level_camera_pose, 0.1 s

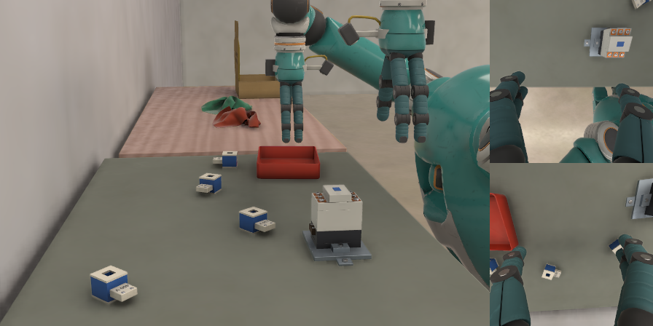R 84 229 1140, 0 100 0, 2 0 -100, 126, tips 0 -75 146, 12 74 147, -12 74 147. L 205 151 796, 0 100 0, -2 0 100, 126, tips 0 74 146, 12 -72 147, -12 -72 147. Base. Camera 1237, 0 26 97, 100 1 0
R521557535500600500502500400126t500500500i500500500m500500500 L551538449500600500498500600126t500500500i500500500m500500500 B500500500

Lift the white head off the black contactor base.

L548544456500600500497500600107t500489500i500512500m500512500
